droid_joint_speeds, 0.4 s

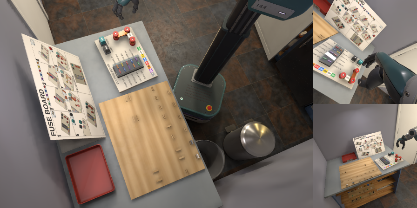R joints -35 15 74 134 44 -90 6, 170 -507 204, -1 1 -100, 72 -70 -1, 45, tips 15 16 124, 24 77 126, 6 77 125, -10 41 66, -22 39 60. Torso joints 872. Base. Camera 796 -244 1045, -32 -2 -95, -31 95 8

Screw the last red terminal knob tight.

done
